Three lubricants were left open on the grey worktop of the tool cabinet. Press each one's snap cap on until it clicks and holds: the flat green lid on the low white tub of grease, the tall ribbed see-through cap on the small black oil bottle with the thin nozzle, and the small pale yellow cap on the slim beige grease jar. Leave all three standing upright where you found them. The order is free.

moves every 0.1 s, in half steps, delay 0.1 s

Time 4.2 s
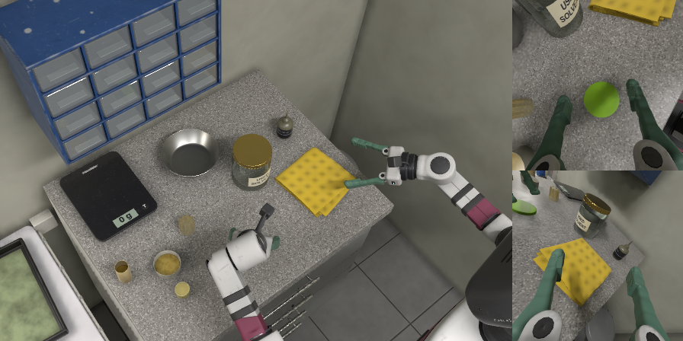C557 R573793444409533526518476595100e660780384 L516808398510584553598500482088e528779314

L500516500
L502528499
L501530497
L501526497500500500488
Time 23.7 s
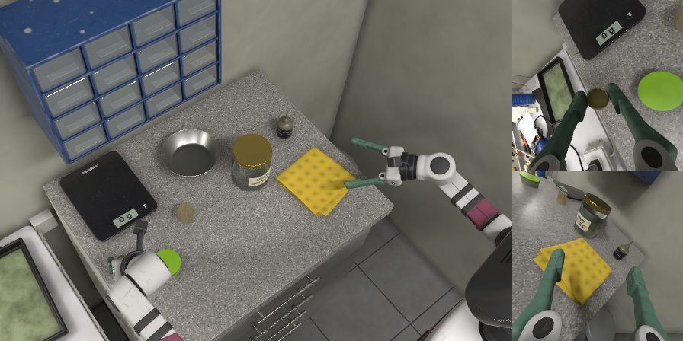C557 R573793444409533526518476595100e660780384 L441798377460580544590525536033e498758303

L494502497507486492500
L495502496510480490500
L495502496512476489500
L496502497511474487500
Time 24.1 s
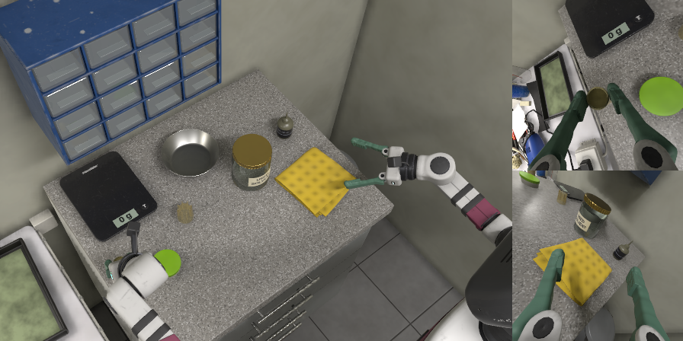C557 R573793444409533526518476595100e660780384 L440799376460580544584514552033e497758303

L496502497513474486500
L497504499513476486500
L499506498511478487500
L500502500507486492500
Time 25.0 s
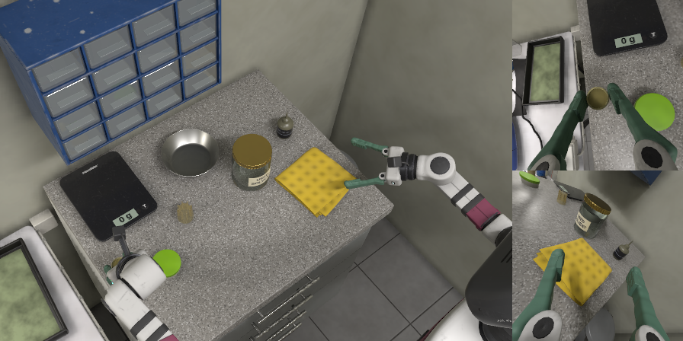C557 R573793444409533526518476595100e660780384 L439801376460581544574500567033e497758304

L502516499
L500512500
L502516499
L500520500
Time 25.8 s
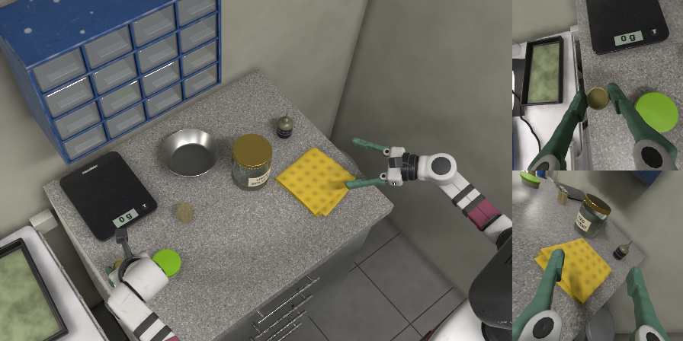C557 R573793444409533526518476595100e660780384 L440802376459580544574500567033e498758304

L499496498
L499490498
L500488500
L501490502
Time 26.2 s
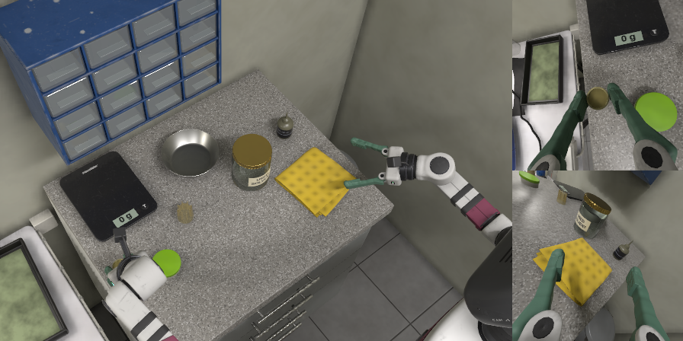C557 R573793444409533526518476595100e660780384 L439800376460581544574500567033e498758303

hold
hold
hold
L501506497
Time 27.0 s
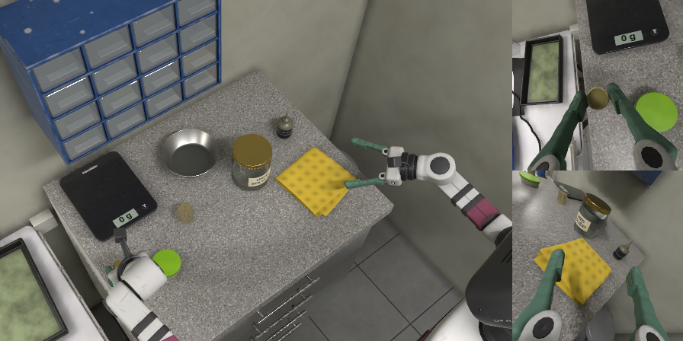C557 R573793444409533526518476595100e660780384 L439801376460581544574500567033e498758304

hold
hold
hold
hold
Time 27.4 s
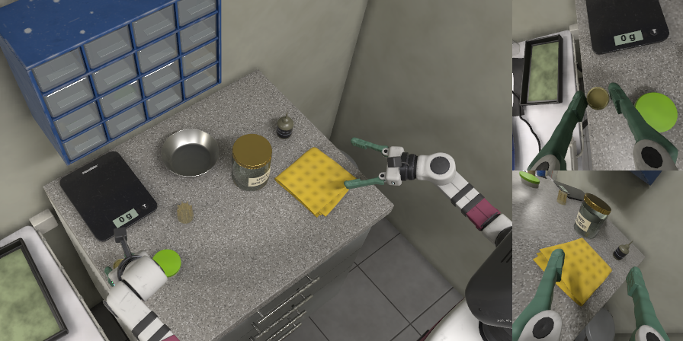C557 R573793444409533526518476595100e660780384 L439802376460581544574500567044e498758304

hold
hold
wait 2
L500476500
L501448497501500502505
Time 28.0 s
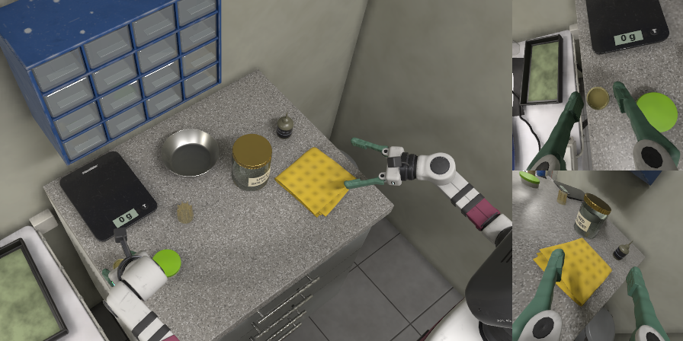C557 R573793444409533526518476595100e660780384 L439800376460581544574500567050e497758303

L510426492504502503500
L520416487506504503515
L529414477507506505500
L537416473508508507524
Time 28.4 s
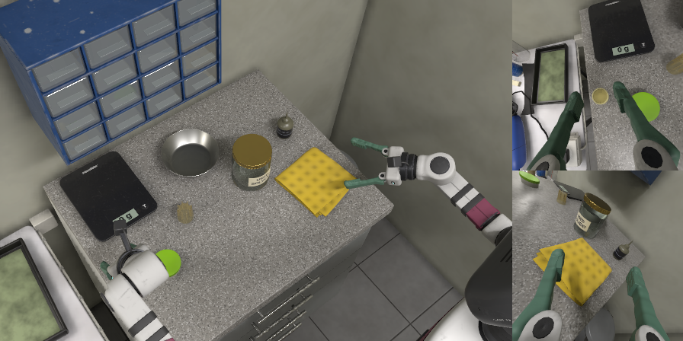C557 R573793444409533526518476595100e660780384 L442784374459578547575500566053e495756296

L541416471511508508500
L541418471511510508521
L539418472511510508500
L540416473511510508513
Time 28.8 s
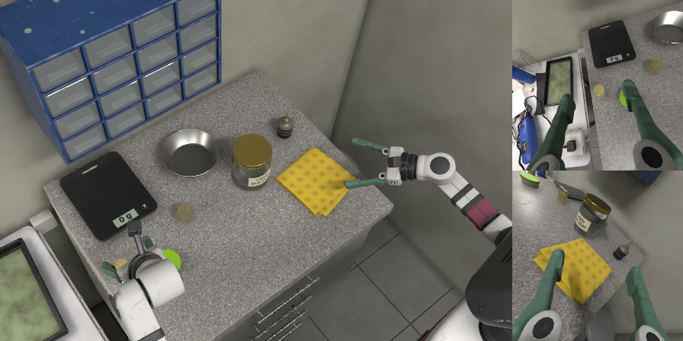C557 R573793444409533526518476595100e660780384 L451766367457571556579500561086e491751283

L540418473511510508500
L537422473511508508510
L533436477507506505500
L524454485506506503500
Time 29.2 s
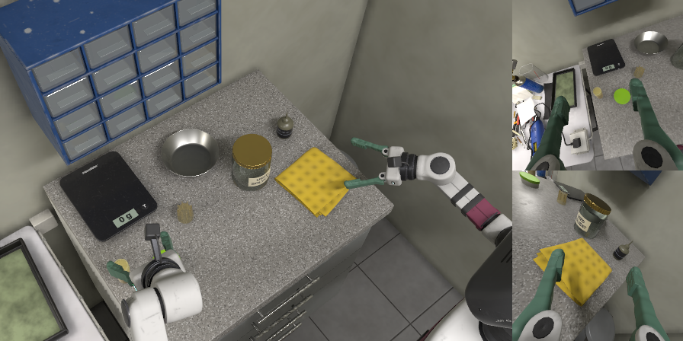C557 R573793444409533526518476595100e660780384 L460747360456563564583500556100e488740272

L511474494
L502492499
hold
hold
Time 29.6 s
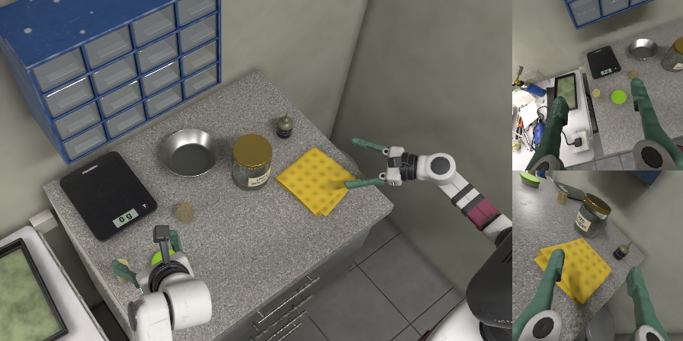C557 R573793444409533526518476595100e660780384 L462744359457562566584500555100e488737270

R478488494497500499500
R451476486497502499493
R429468479495504498500
R417460477492502498489
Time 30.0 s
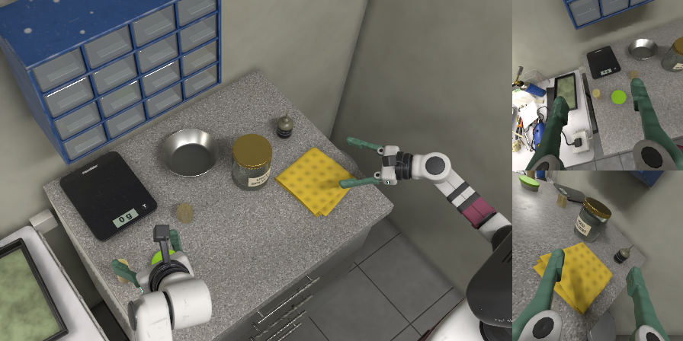C557 R563788441410534526520478596100e654781385 L462743359457562566584500555100e488737270

R411458476492502498500
R409456475494502497485
R411456476494502497500
R413456475492502498492
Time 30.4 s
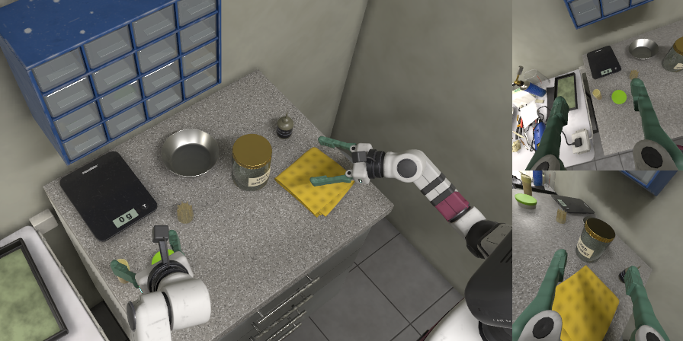C557 R546780437411536526521482596085e637780389 L462744359457562566584500555100e488737270

R412456473492502498500
R410458474492502498496
R411458476494502497500
R411458476494504497495
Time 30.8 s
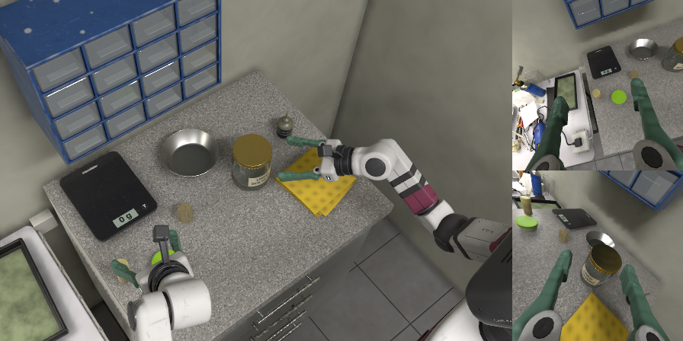C557 R523769431412540526523488596077e618776390 L462744359457562566584500555100e488737270

R413458475492504498500
R412456473492502498496 L502500499
R412456473495502498500
R413458475495502498495
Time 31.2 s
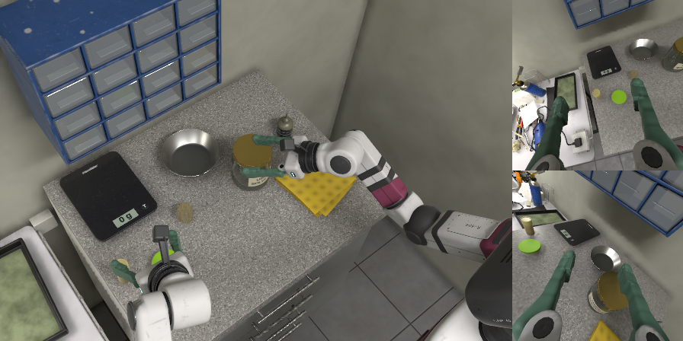C557 R506761426413542526525492596069e600765390 L462744359457562566584500555100e488737270

R411458476492502498500
R411458476492504498496
R413458475493504499500
R416458476495502498497
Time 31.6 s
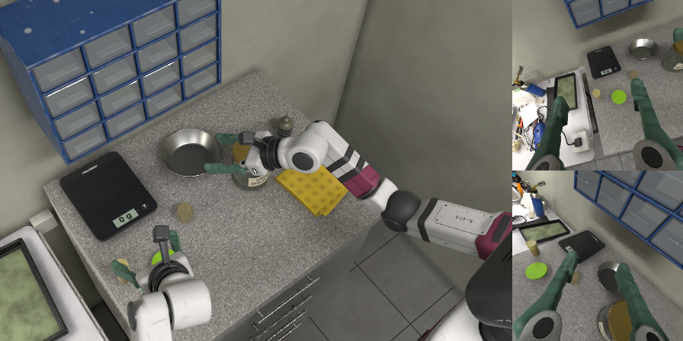C557 R486752420415545526528497596061e584747390 L462744359457562566584500555100e488737270

R430464481495502498500
R451474486
R477486495
R494496501
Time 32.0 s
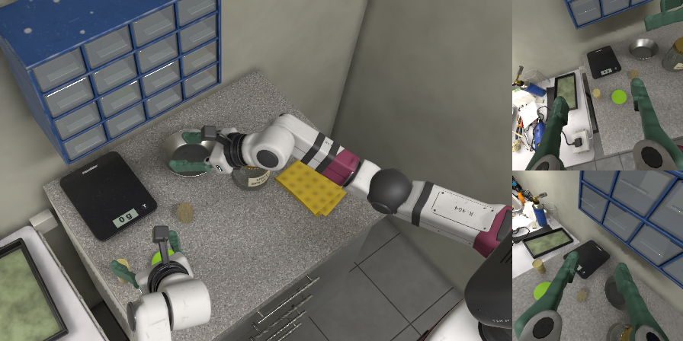C557 R471745416416547526529500596058e576729388 L462744359457562566584500555100e488737270

hold
hold
hold
hold
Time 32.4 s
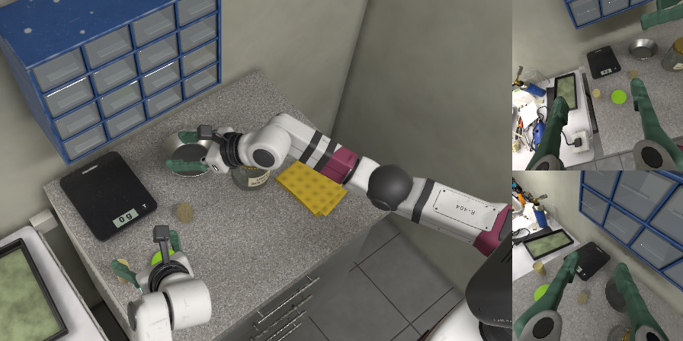C557 R472745416415547526529500596058e576729388 L462744359457562566584500554100e488737270

R502502499 L500502500
R503510501e500510500 L500510500e500510500
R501520502e500518500 L500520500e500520500
R500530500e498528501 L500530500e500530500
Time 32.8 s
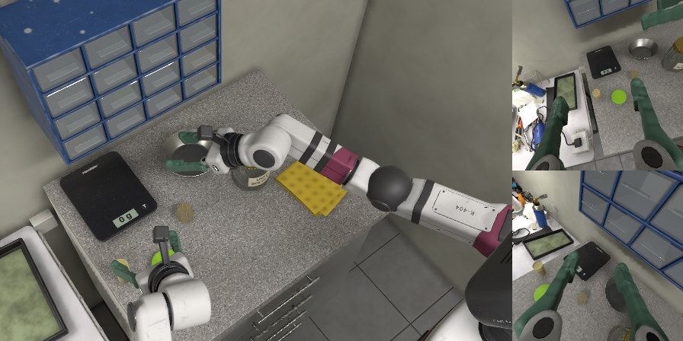C557 R472747416415547526529500596058e576731388 L462746359457562566584500554100e488739270

R500540500e500536500 L500538500e500538500
R500548500e499542498 L500546500e502544499
R500544500e500540500 L500544500e502542499
R500538500e500536500 L502538499e500538500
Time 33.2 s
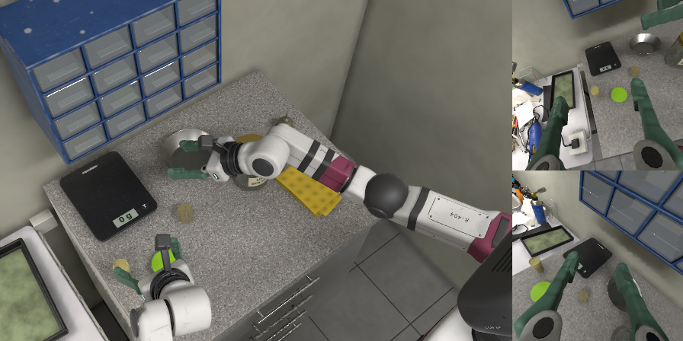C557 R472756417415547526529500596058e576740388 L462755359457562566584500555100e488748270

R502536499e500536500 L502536499e500538500
R502534499e500536500 L502536499e500536500
R500534500e500534500 L500534500e500536500
R500538500e500536500 L500538500e500538500
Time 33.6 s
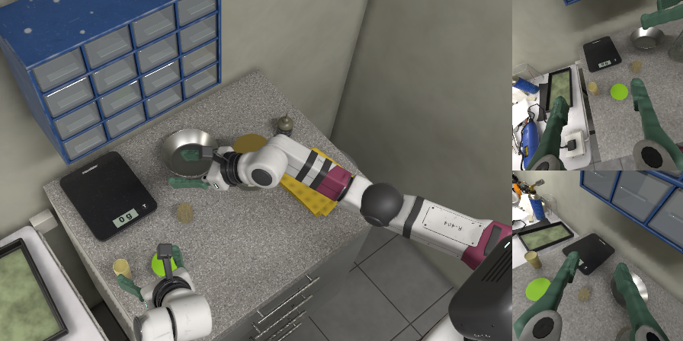C557 R472764416415547526529500596058e576748388 L462763359457562566584500555100e488756269

R500536500e500536500 L500538500e500538500
R500534500e500536500 L500536500e498536501
R502538499e500538500 L500536500e498538501
R503536501e500536500 L502534499e498536501
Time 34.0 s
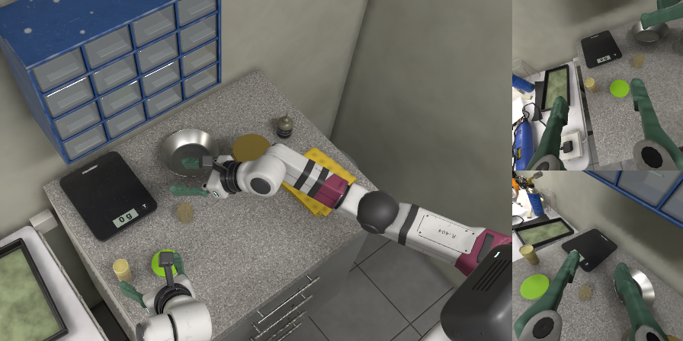C557 R472774416415547526529500596058e576757388 L462772359457562566584500554100e488765269

R500536500e500536500 L502536499e500538500
R500538500e500538500 L500538500e498540501
R500540500e500540500 L500540500e499540503
R500542500e500540500 L500542500e500542500
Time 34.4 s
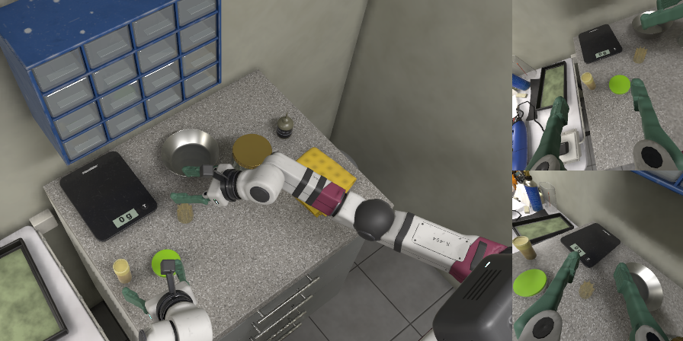C557 R471782416415547526529500596058e576765388 L462781359457562566584500555100e488774269

R502540499e500540500 L500542500e500542500
R502536499e500538500 L500536500e500538500
R500534500e500534500 L502532499e498536501
R500538500e500538500 L502536499e498538501
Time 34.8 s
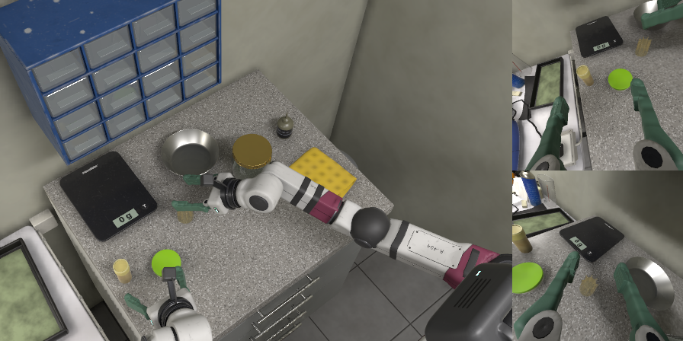C557 R471791416415547526529500596058e576774388 L462789359457562566584500555100e488782269

R501536502e500538500 L500536500e499540503
R501528502e498534501 L500530500e497534504
R502518499e500522500 L500518500e497524504
R502506499
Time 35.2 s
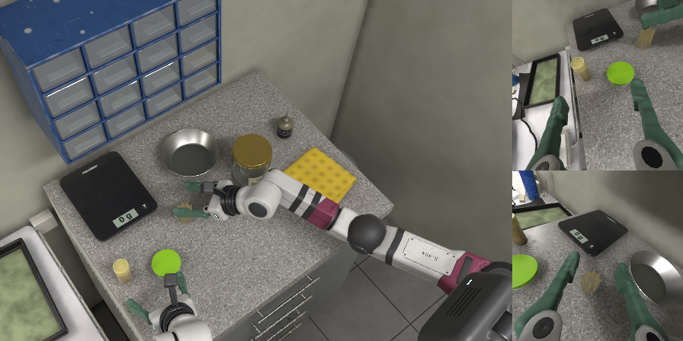C557 R471797417415547526529500596058e576781388 L462796359457562566584500555100e488789270

hold
hold
hold
hold
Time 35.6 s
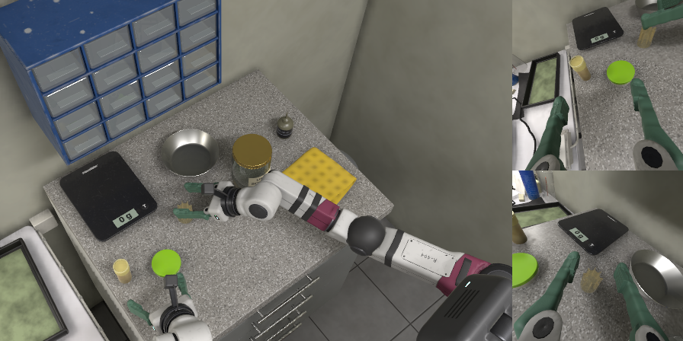C557 R472797416415547526529500596058e576781388 L462796359457562566584500555100e488789270

R500518500
R500534500
R500542500
R500542500
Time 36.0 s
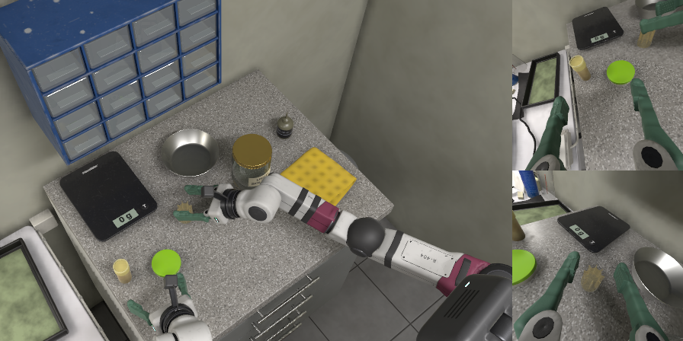C557 R472802417415547526529500596058e576784388 L462796359457562566584500555100e488789270

R500538500
R502530499500500500485
R502518499
R500510500
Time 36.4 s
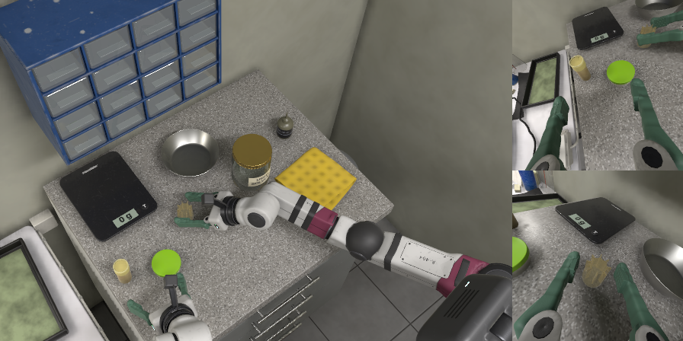C557 R472810416415547526529500596057e577786387 L462796359457562566584500555100e488789270

hold
hold
hold
R500498500500500500460
